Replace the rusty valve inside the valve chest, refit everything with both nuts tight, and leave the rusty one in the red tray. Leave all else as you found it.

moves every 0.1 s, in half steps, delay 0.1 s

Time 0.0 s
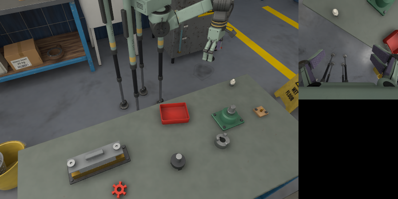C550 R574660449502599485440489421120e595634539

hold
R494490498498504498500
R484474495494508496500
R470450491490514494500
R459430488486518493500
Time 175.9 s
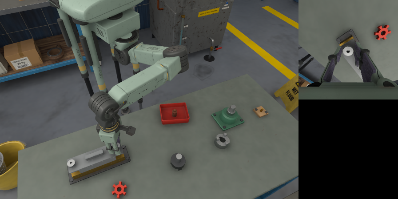C550 R462679338500600500493500400036e522630404

R500500500500410500486
R500500500500454500500
R500500500500488500500
hold
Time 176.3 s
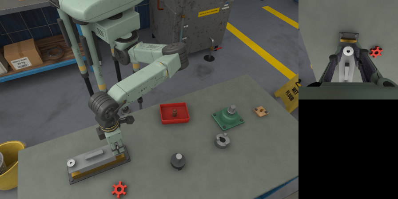C550 R462679338500600500545500410029e521627405

hold
hold
R500500500500524500495
R500500500500568500500e506524490
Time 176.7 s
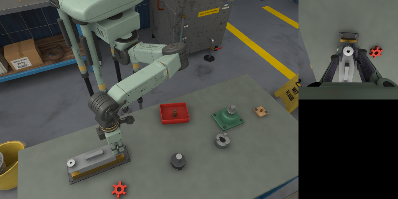C550 R462679338500600500542500409026e521627405

R500500500500600500500
R500500500500608500500
R500500500500610500500
R500500500500610500500
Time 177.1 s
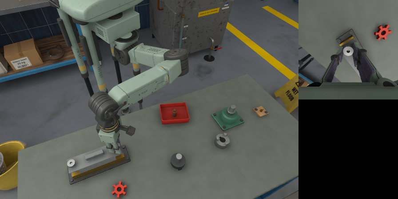C550 R462679338500600500471500404026e522632403

R500500498500608500500e502528490
R500500498500610500500
R500500498500610500500
R500500498500610500500e500500500
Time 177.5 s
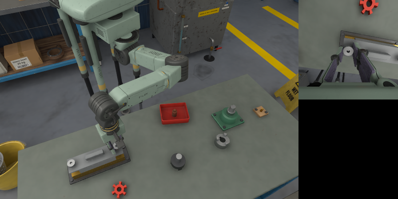C550 R462679338500600500410500456026e523638401

R500500498500610500500
R500500498500608500500
R500500498500608500500e498490502
R498500498500612500500
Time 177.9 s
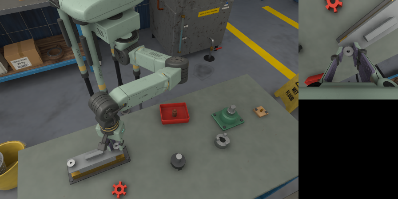C550 R462679338500600500407500536026e523640400

R498500498500612500500
R498500498500612502500e500494502
R498500500500608502500
R498500500500608500500
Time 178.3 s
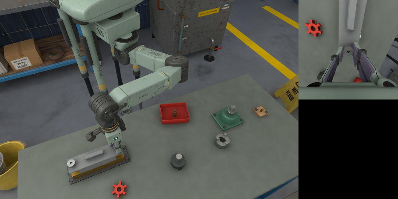C550 R462679338500600500464500593026e523639401

R498500500500610500500e498496500
R498500500500612502500e500490504
R498500500500610500500
R498500500500610500500e498500498
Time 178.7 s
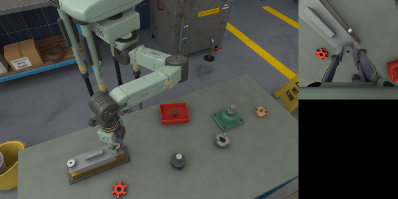C550 R462679338500600500544500590026e523639401

R498500500502610500500e498494502
R498500500502610500500
R500500500502612500500e498494500
R500500500500610500500
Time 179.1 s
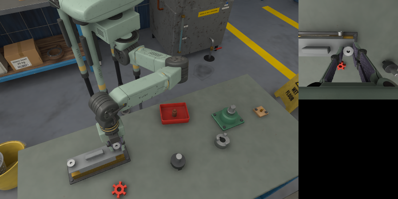C550 R462680337500600500596500528026e523640401

R500500500500610500500e500504498
R500500500500612500500
R500500500500586500500
R500500500500540500500
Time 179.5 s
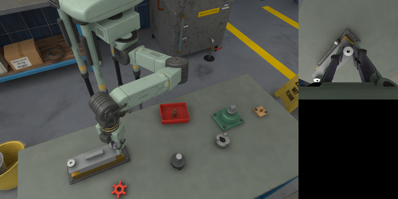C550 R462680338500600500586500450026e523640400

R500500500500510500500
hold
hold
R500500500500500500510
hold
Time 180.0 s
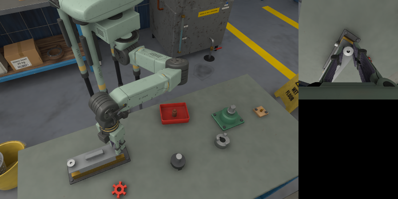C550 R462680338500600500581500441026e523641400

hold
hold
R500498500500474500500
R500500500500430500500
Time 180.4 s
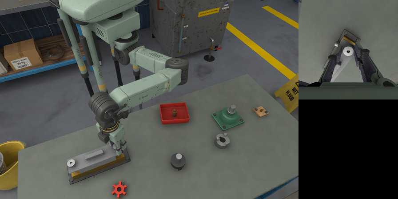C550 R462680338500600500581500441036e523641400

R500500500500400500500
R500500500500394500500
R500500500500392500500
R500500500500390500500
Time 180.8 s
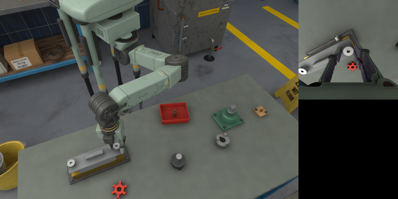C550 R462679337500600500600500502036e523637401

R500500500500390500500
R500500500500388500500
R500500500500392500500
R500500500500390500500e498482508
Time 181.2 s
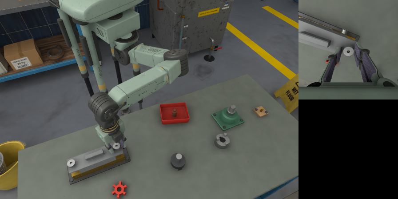C550 R462680337500600500566500575036e522632403

R500498500498392500500e502498502
R500500500500390500500
R500500500500388500500e502504500
R500500500500390500500
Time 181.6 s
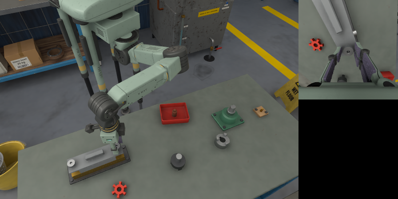C550 R462680338500600500489500599036e522629404

R500500500500388500500e502506500
R502498500500392500500e502506500
R500500500500392500500e502504500
R500500500500390500500e502502500
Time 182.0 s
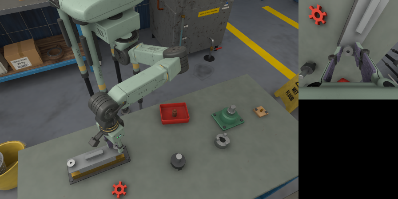C550 R462679338500600500420500560036e522630404

R500500500500392500500
R500500500500390500500e500500500
R500500500500388498500e500502500
R500502500500390500500e500500500
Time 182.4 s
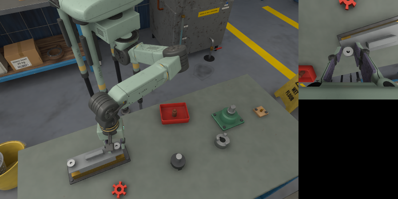C550 R462679337500600500402500481036e522630404

R500500500500392500500e502502500
R500500502500392500500e500498502
R500500500500390500500e500506498
R500500500500390500500
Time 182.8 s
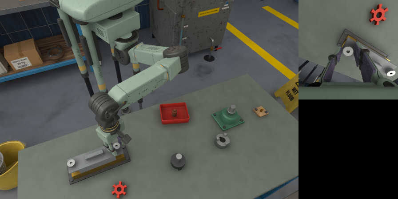C550 R462680338500600500447500415036e522630404

R500500500500390500500e496482506
R500498500500390500500
R500500500500414500486
R500500500500460500500
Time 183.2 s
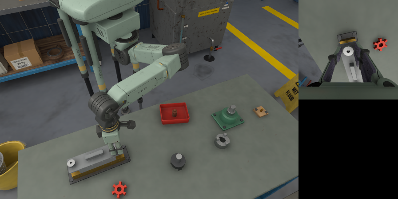C550 R462679338500600500527500404036e521627405

R500500500
hold
R500500500500500500500
hold
